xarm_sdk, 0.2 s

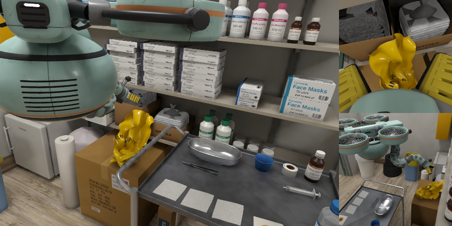R 529 -304 897, 52 -60 -61, -76 -66 0, 87. Camera -709 -81 1348, 86 -33 -39, -33 -94 6
arm.set_servo_cartesian([529.4, -304.2, 896.8, -179.8, -52.4, -49.2])
arm.set_gripper_position(848)

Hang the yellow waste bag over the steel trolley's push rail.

arm.set_servo_cartesian([529.4, -304.2, 876.8, -179.8, -52.4, -49.3])
